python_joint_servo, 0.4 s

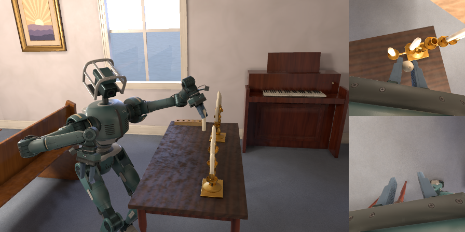R joints 115 76 -99 121 -92 110 121, 367 -390 232, 5 -30 -95, -98 -19 1, 47. L joints 102 38 -63 79 -109 104 39, 588 261 395, 49 5 -87, 8 -100 -1, 19. Torso joints 302. Base. Camera 1415 -959 930, -61 71 -34, 76 64 -3
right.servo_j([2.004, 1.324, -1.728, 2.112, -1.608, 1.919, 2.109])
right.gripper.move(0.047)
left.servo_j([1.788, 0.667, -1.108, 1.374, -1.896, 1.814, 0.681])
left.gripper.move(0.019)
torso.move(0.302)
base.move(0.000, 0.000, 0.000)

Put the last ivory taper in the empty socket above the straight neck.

right.servo_j([2.005, 1.324, -1.727, 2.112, -1.607, 1.918, 2.108])
left.servo_j([1.859, 0.346, -1.163, 0.894, -1.964, 1.688, 0.500])
left.gripper.move(0.000)
